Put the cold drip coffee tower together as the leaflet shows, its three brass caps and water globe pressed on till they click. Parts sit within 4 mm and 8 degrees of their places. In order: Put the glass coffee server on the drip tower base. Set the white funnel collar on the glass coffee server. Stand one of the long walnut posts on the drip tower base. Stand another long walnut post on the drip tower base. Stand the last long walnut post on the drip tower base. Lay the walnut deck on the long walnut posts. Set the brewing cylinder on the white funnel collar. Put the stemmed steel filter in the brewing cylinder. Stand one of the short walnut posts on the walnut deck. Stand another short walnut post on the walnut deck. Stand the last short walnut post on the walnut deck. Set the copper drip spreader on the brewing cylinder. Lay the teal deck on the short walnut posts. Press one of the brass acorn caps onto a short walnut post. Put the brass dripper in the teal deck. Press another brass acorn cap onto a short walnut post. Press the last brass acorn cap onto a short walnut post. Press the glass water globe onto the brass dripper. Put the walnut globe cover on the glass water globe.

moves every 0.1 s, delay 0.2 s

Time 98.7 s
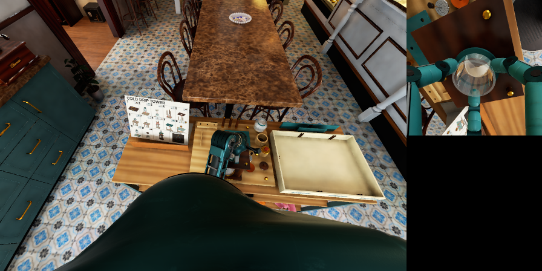C558 R537666326510599508417513445051t500466651i529517651m471517652e501645258 E489559

Ri468484482m534476478
Ri468484482m534476478
R500500500i468484483m534476478
Rt499523491i472486486m530480482
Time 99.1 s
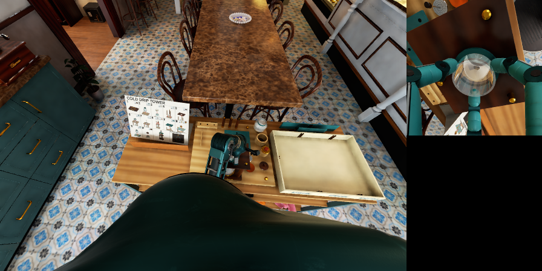C558 R537669326510599508417513445052t500465651i530517652m470517652e501645256 E489559

Rt500510497i488494496m513490495
Rt500499500i500500501m500500501
Rt500499500i501500500m499500500
Rt500499500i501501500m499501500
R500501500t500499500m499501500
Rt500496500i504502500m497502500
Rt500494500i506503500m495503500
hold
Rt500498501
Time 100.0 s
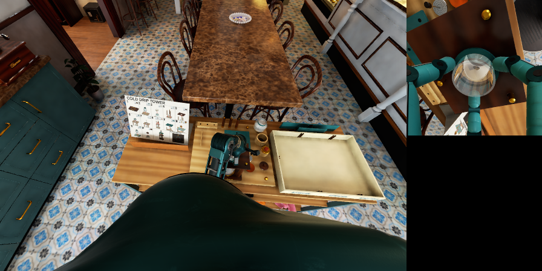C558 R537669326510599508417513445060t500461652i533519652m467519652e501645256 E489559

hold
hold
R500488500
R502478502t500503500i498499500m502499500
R512478513500500501500t500508500i493496500m507496500
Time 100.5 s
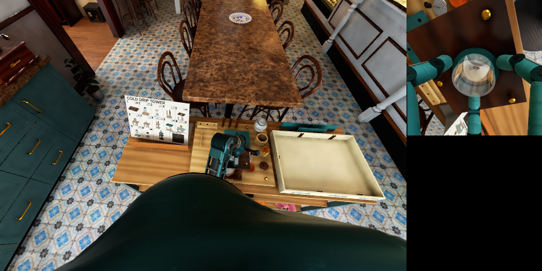C558 R537669326510599508417513445068t500458653i537521652m463521652e501645256 E489559

R524487525498500501500t500512500i490494500m510494500
R534496534498501502500t500512500i490494500m510494500
R540504536498501502500t500511500i490494500m510494500
R544511533498501502500t500505500i495497500m504498500
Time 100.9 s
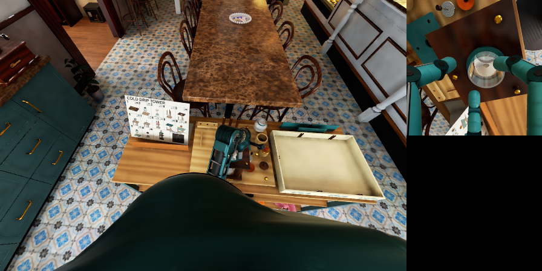C558 R542662332509599507417512445054t500466653i531518652m469518652e505643266 E489559

R545516528498500502500t500504500i496498500m504498500
R543523521499501502500t500503499i498499499m503498499
R540532513499501502500t500509497i490494496m511494496
R533542504499500502500t500501500i499500500m501499500
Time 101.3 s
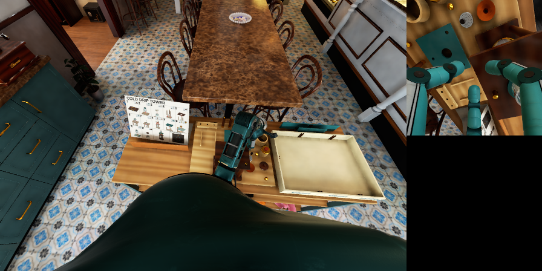C558 R559666345505600503416506446035t500476653i523513652m477513652e515637279 E489559

R524547498499499502500t500505498i493496498m507496497
R514549495t500496501i503502502m497502502
R507545495500499501500t500496501
R503537496i504502502
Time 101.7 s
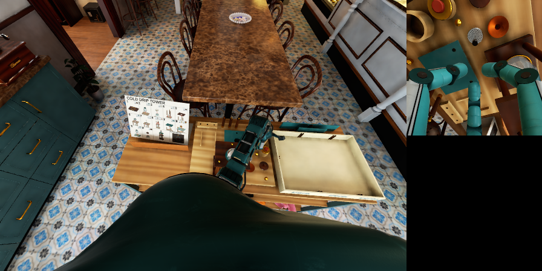C558 R573682348501600500416501446023t500481651i517510651m483510651e522633283 E489559

R501527498500499500500
R500515499
hold
hold
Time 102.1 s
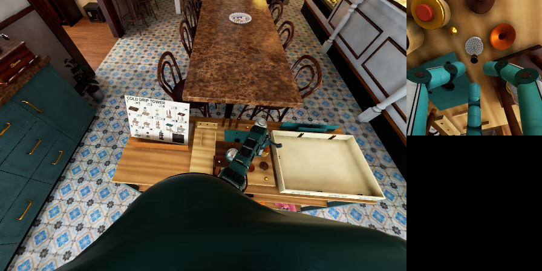C558 R575697346500600500417500445029t500477652i520511652m481511652e524633282 E489559

R499500500
R499501500
R499507500
R500514500
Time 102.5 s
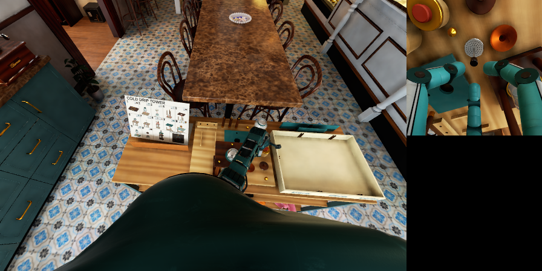C558 R575698346500600500417500445029t500477652i520512652m480511652e523633282 E489559

R500519501
R500519501
R499516500
R499512500
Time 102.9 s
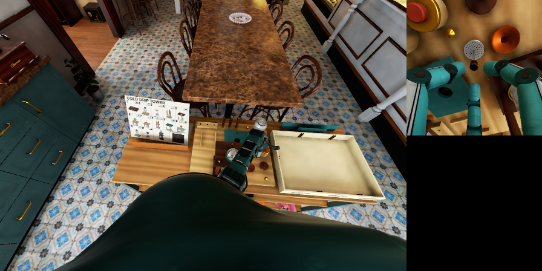C558 R575703346500600500417500445029t500477652i520512652m480511652e524632283 E489559

R500507500
hold
hold
Rt500502500i498499500m502499500
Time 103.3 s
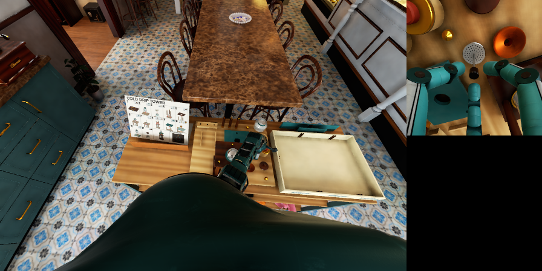C558 R575709346500600500417500445029t500477652i520512652m480511652e525631284 E489559

Rt500504500i496498500m504498500
Rt500504500
Rt500504500i496498500m504498500
Rt500504500i496498500m504498500
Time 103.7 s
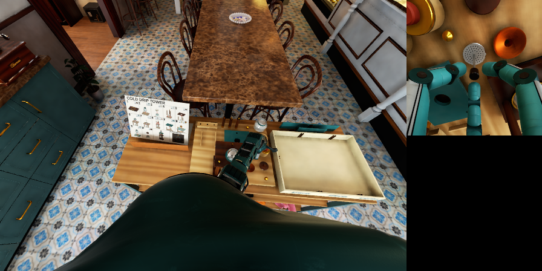C558 R575709346500600500417500445024t500480652i518510652m483510652e525631284 E489559

Rt500504500i496498500m504498500
Rt500504500i496498500m504498500
Rt500504500i496498500m504498500
Rt500502500i496497500m504498500
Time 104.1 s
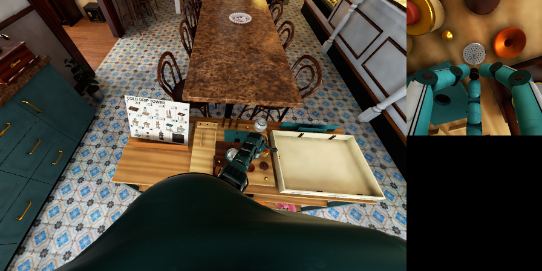C558 R575709346500600500417500445014t500485652i513508652m487508652e525631284 E489559

Rt500502499i496498498m504498498
Rt500508495i489494493m510494493
Rt500514493i483490489m517490489
Rt500515492i482489488m518490488
Rt500514493
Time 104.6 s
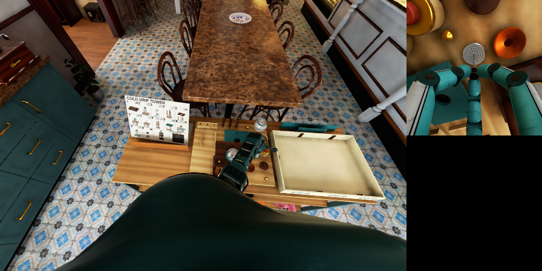C558 R575709346500600500417500445010t500486652i511507653m489506652e525631284 E489559

hold
hold
R500488500
R500476500501500499500
R499463499503500498500
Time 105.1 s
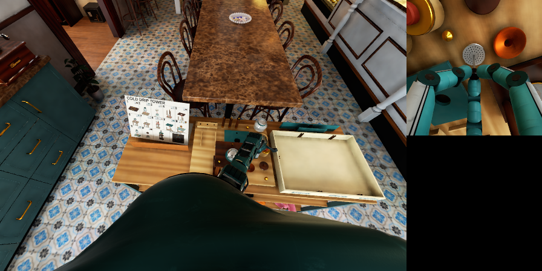C558 R575708346500600500417500445008t500487652i511506652m490506652e525631284 E489559

R498456497504500497500
R498449497504500497500
R497447496504500497500
R496446494504500497500
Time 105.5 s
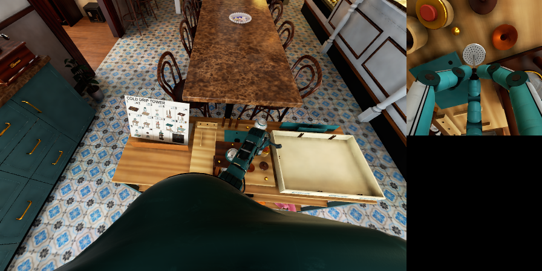C558 R575692346504600504417506445008t500487652i511506652m490506652e521635279 E489559

R495446492503500498500
R493447489502500498500
R490447487
R486449484
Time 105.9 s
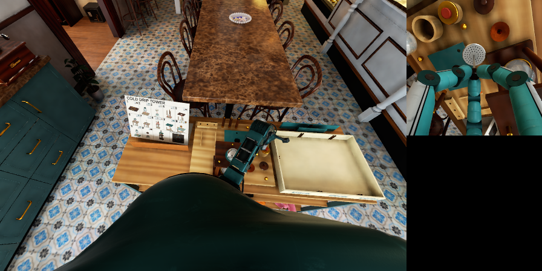C558 R573670343508599510417512445008t500487652i511506652m490506652e519637276 E489559

R482452481499499501500
R475457479498498502500
R468463478497497503500
R460473479495495503500
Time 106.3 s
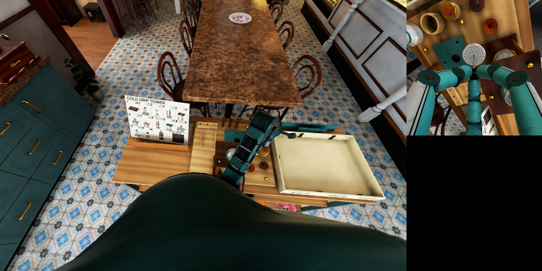C558 R567649336509599511418513445008t500487652i511506652m490506652e519637277 E489559

R454483482494492503500
R453495488494490504500
R456503494494490504500
R467509499495492503500
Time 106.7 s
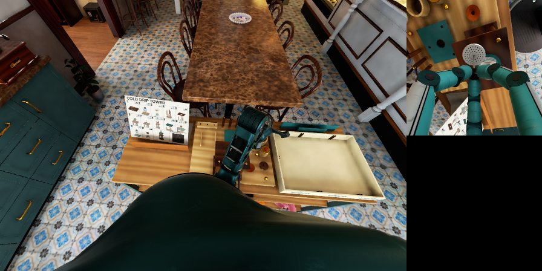C558 R550639328505600506423507437008t500487652i511506652m490506652e516637279 E489559

R478512501496494502500
R490509501498497502500
hold
hold
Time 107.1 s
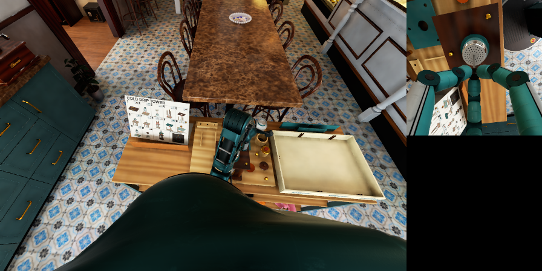C558 R537643327501600500430501429008t500487652i511506652m490506652e511638278 E489559

hold
R500504499499500500500
R500509499499500499500
R500511499
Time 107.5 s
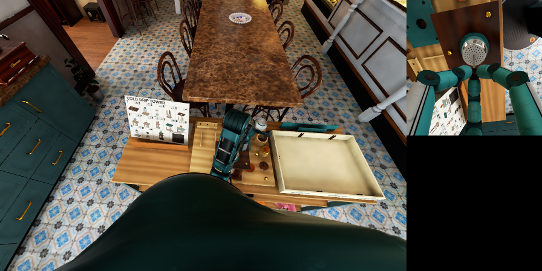C558 R537644327500600500430500429008t500487652i511506652m490506652e510639277 E489559

R500510500
R500510500
R500512500
R500516500
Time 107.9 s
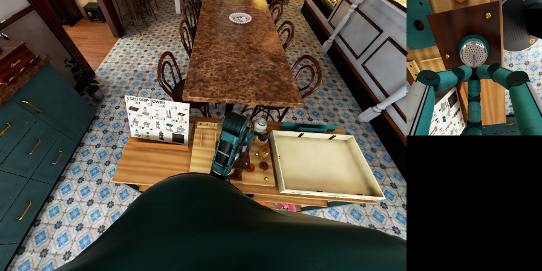C558 R537648326501600499430500429008t500487652i511506652m490506652e509640274 E489559

R500521500i482489488m517490489
R500524500
R500524500
R500521500
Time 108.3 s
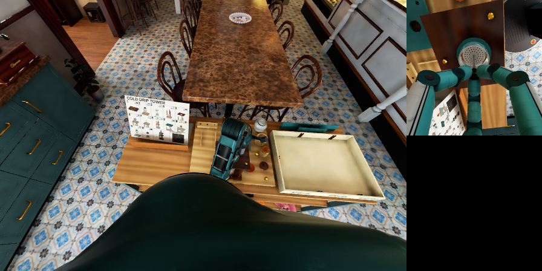C558 R537655326501600499430500429008t500487652i511506652m490506652e507642270 E489559

R500518500
R500514500
R500511500
hold
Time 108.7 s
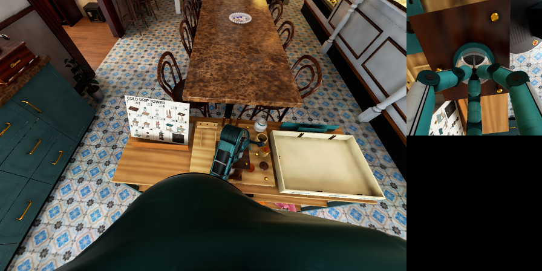C558 R537664327501600499430500429008t500487652i511506652m490506652e505643264 E489559

hold
R500500500
hold
Rt500510495i486491491m513493492
Rt500503499i495497498m504497498
Rt500499500i501500500m499500500
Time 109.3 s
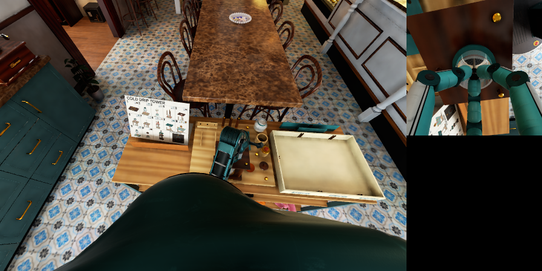C558 R537666327501600499430500429008t500487652i511506652m490506652e505644262 E489559

Rt500499500
Rt500499499i501501499m499501499
Rt500498499i502501499m498501499
hold
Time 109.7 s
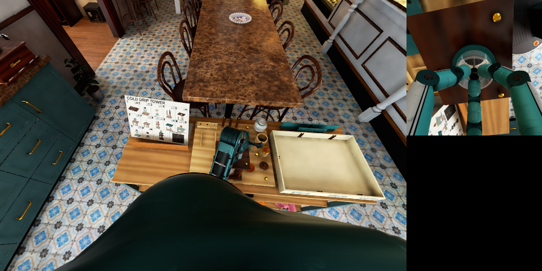C558 R537666327501600499430500429012t500485652i513507653m488507652e505644262 E489559

Ri502501500m498501500
Rt500499501m498501501
Rt500499501m498501501
Rt500499501
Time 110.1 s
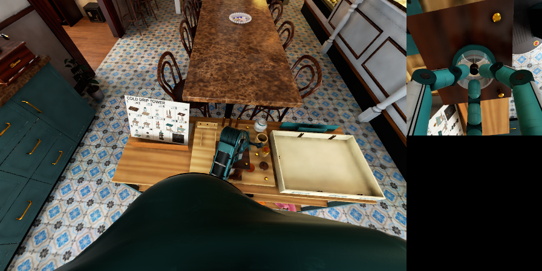C558 R537666327501600499430500429016t500484651i514508652m486508651e505644262 E489559

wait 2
R500489500
R500479502t500497500i503502501m497502501
R500476513501500499500t500492500i508504500m492504500
R499479527502500499500t500492500i507504500m493504500
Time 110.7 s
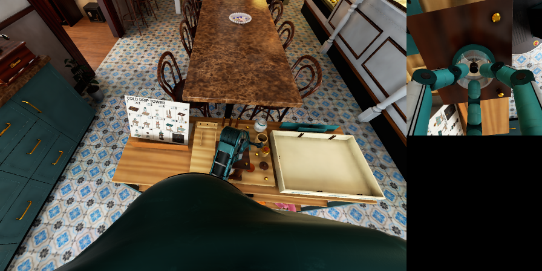C558 R537665327501600499430500429018t500482652i515509652m485509652e505644263 E489559

R499483540503501499500
R499486547505502499500
R499488550506503499500
R499489550507505498500
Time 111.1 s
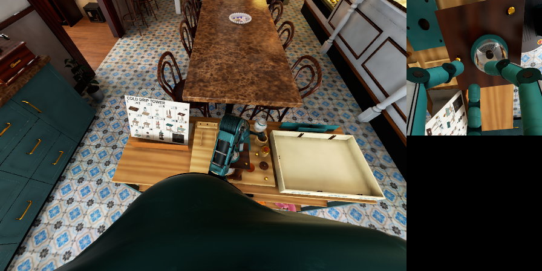C558 R537656336502600502429503429034t500474653i522513652m478513652e507640274 E489559

R499489550508506498500
R499489550508507498500
R499488550508507498500
R499488550508507498500
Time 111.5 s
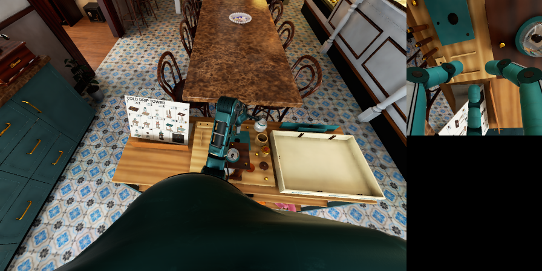C558 R537651357505599510425510435036t500474653i523513652m477513652e508634288 E489559

R499488550509508499500
R499488550509508499500
R499488550508507499500
R499488549507506499500
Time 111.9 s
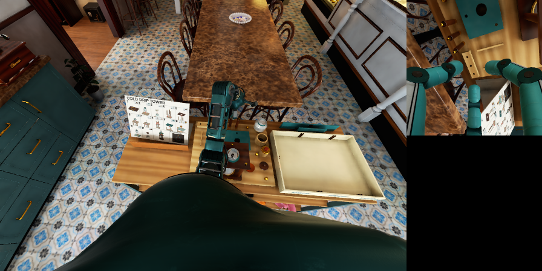C558 R536646378508598520419518444036t500474653i523513652m477513652e507625300 E489559

R499490545506505499500
R499493540505504499500
R499498531504503499500
R500501522503502499500
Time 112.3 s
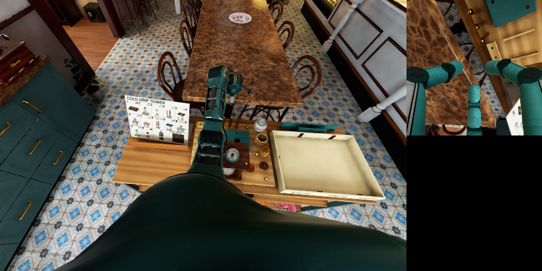C558 R536642399511595528414524454036t500474653i523513652m477513652e506612313 E489559

R500502511
R500501504
hold
hold
